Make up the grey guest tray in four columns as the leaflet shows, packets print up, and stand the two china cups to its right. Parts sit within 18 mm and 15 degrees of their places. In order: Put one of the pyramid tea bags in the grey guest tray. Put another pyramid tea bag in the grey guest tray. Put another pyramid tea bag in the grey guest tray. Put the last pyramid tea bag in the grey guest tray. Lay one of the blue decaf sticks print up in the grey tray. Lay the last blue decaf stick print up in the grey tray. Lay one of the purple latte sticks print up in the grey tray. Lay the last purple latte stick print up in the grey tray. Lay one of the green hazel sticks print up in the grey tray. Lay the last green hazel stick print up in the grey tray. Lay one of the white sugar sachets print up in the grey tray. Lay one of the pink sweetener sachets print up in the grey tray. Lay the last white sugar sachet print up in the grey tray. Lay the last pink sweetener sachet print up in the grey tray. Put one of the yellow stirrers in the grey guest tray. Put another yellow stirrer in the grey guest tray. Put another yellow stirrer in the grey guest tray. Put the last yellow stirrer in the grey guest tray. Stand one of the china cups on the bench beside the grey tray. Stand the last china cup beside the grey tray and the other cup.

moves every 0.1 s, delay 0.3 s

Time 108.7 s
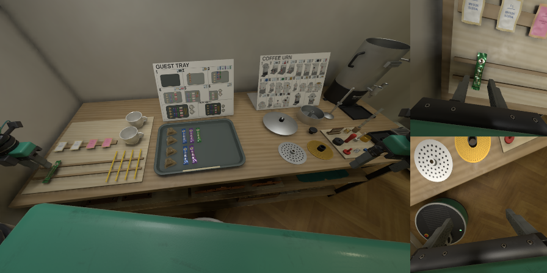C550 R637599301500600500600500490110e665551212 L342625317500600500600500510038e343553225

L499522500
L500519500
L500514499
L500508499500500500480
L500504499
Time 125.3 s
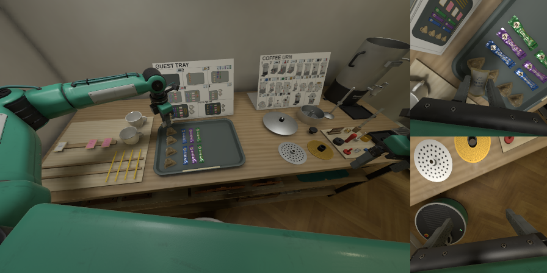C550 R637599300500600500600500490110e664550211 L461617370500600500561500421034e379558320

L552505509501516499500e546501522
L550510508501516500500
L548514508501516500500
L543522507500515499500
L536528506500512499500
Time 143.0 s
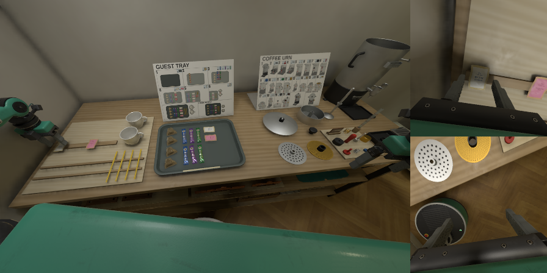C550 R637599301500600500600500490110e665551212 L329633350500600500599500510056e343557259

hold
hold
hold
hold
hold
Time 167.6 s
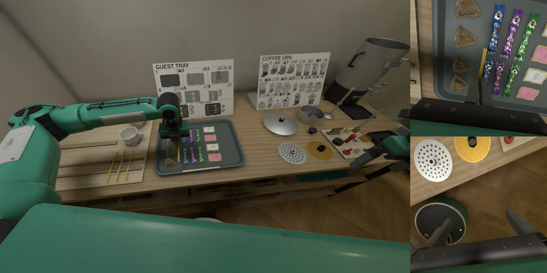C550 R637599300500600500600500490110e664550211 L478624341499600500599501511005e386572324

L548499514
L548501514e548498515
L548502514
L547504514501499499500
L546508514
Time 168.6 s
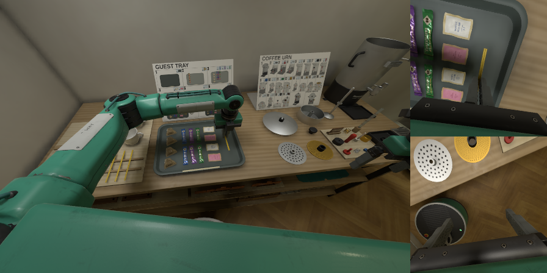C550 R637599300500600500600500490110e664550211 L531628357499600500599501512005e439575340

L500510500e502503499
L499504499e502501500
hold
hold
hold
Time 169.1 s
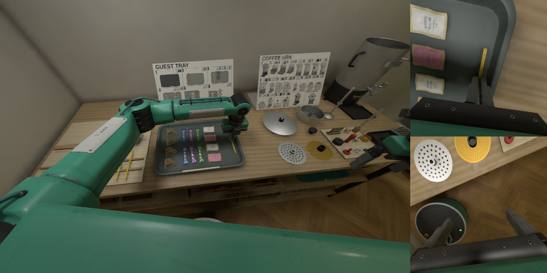C550 R637599300500600500600500490110e664550211 L538637359500600500599500512005e446579339

L499499499500500500510
L499499499500500500505
hold
hold
L499498500
L499496500
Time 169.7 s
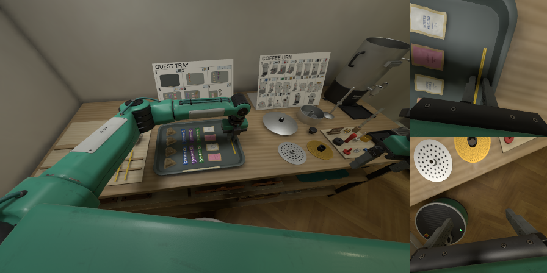C550 R637599300500600500600500490110e664550211 L538637359500600500599500512015e446578339

L498490499
L495482498
L485478495
L470479490
L457483487
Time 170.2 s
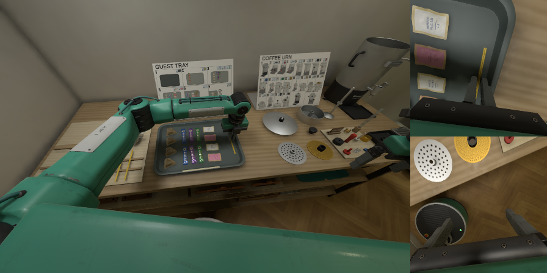C550 R637599300500600500600500490110e664550211 L537634359500600500599500512010e446578340

L450488485e452493497
L449492484499500500516
L447495484
L448497484
L447499483
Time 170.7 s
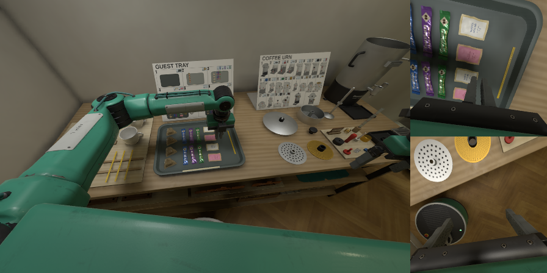C550 R637599300500600500600500490110e664550211 L518625353500600501599500512010e428573340

L446500483
L446500483
L447500483e450494473
L447500484500501500500
L447499484
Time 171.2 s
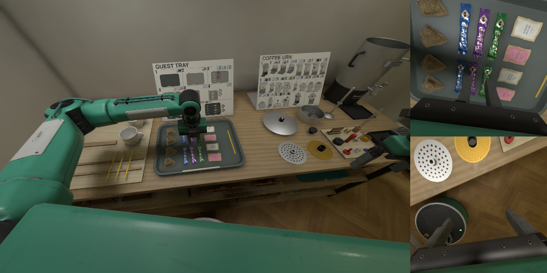C550 R637599300500600500600500490110e664550211 L489624345500600500599500512026e399573331

L448500484
L448499484499500501500
L447499483
L448500484
L448500484
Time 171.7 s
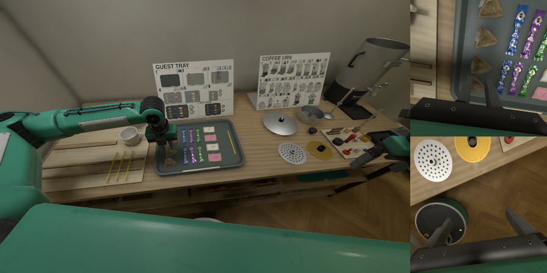C550 R637599300500600500600500490110e664550211 L461625336501600501599499511026e373571313

L450499484
L452499485
L460500488
L469500490
L480500493
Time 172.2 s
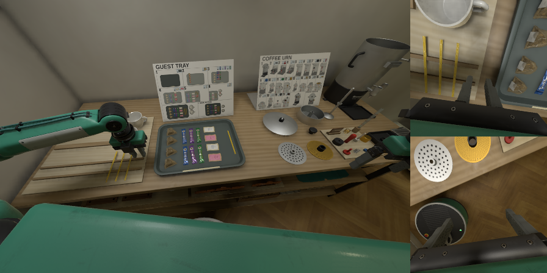C550 R637599301500600500600500490110e665551212 L432625328500600500599500511026e352565286

L492499497
hold
hold
hold
L498509499500501500500
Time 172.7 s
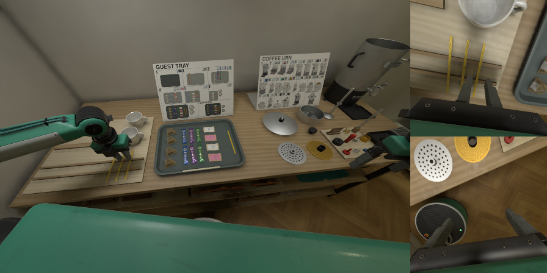C550 R637599301500600500600500490110e665551212 L421625325500600500599500511026e346561270

L498519499
L499522499
L499519499
L499514499
L500508499501500500474
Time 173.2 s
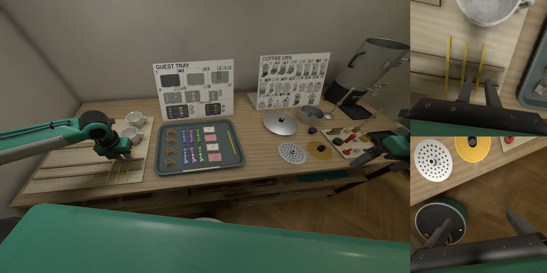C550 R637599301500600500600500490110e665551212 L420630325500600500599500510026e346561271

L500504499
hold
hold
hold
hold
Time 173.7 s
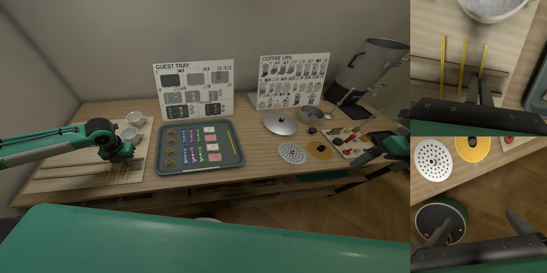C550 R637599301500600500600500490110e665551212 L420636325500600500599500510005e346563271

L500499500
L500498500
L500496499
L500489499
L502483500
L512481503e504496514
L523482506e509501526
L530485509
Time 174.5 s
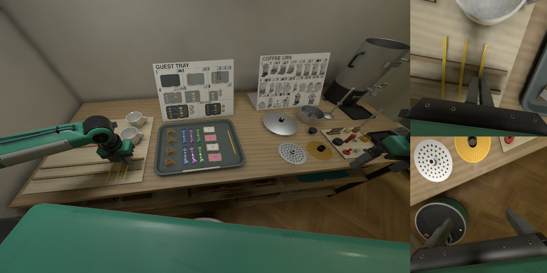C550 R637599301500600500600500490110e665551212 L421633325500600500599500510005e346563271

L532491509
L528494509
L523495506500500499500
L513497502
L503499500
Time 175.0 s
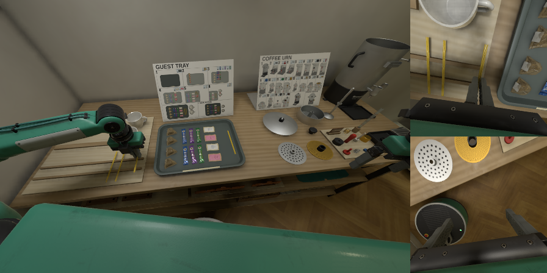C550 R637599301500600500600500490110e664551212 L434625329500600500599500510005e351564284

hold
hold
hold
hold
L500500499
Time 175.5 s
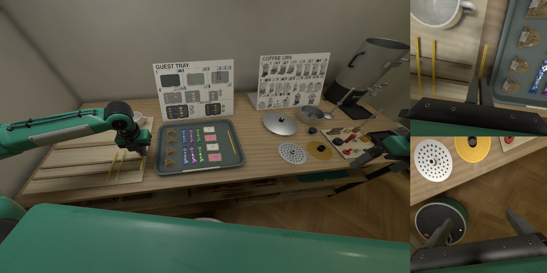C550 R637599301500600500600500490110e664551212 L439625330500600500599500510005e355566290

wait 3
L511499503
L524498507
L536498511e526506538
L543498513e533507543
L547498514e538507544
L549498514
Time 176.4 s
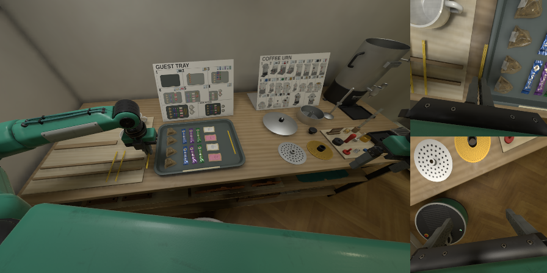C550 R637599301500600500600500490110e665551212 L446624333500600500599500510005e358567296

L550499514501499500500
L550499515
L550499515
L550499515e548502529
L549499514e548500525
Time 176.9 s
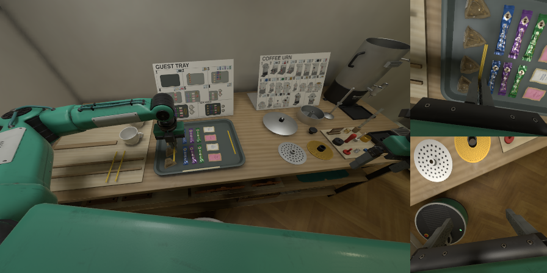C550 R637599300500600500600500490110e664551211 L473624340499600500599501511005e379571319

L550499514e550501522
L550501515
L549502515
L549504515500499499500
L549507515
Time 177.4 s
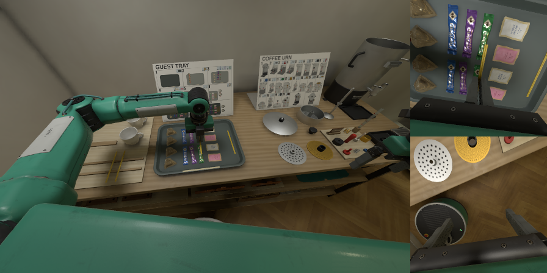C550 R637599300500600500600500490110e664550211 L501624348499600500599501511005e406573334

L546512514e548503506
L540516512
L526519508
L512521504
L503517502
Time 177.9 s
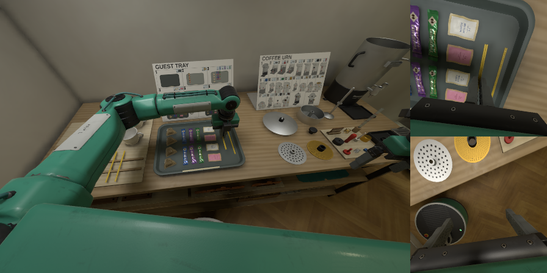C550 R637599300500600500600500490110e664550211 L528628356499600499599501512005e434574340

L500511500
L499505499
hold
hold
hold
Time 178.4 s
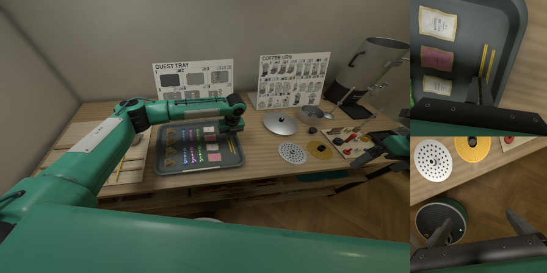C550 R637599300500600500600500490110e664550211 L534637358500600500599500512005e442579339

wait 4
L498498500500500500510
L498498500500500500505
L499499499
hold
L499498499
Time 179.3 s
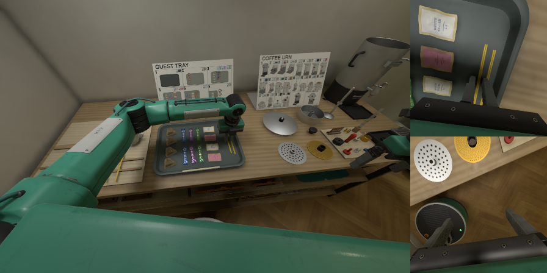C550 R637599300500600500600500490110e664550211 L534637358500600499599500512013e442579339

L499496499
L498490499
L496482499
L487478496
L473480491
L460484488e462490499
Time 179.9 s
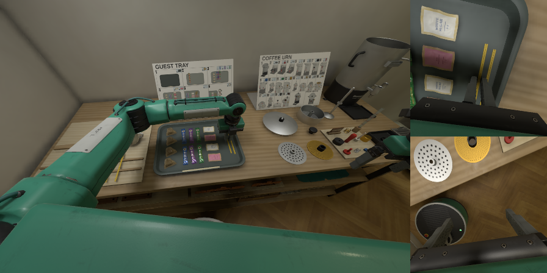C550 R637599300500600500600500490110e664550211 L533635358500600499599500512010e441578340

L454488486
L451491485500500500516
L450494484
L449497484
L449499484
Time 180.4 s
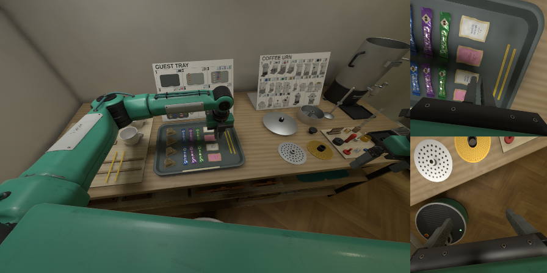C550 R637599300500600500600500490110e664550211 L518626354500600500599500512010e425574339

L449499484
L449500484e453495477
L449500485499501500500
L449499485
L449500484
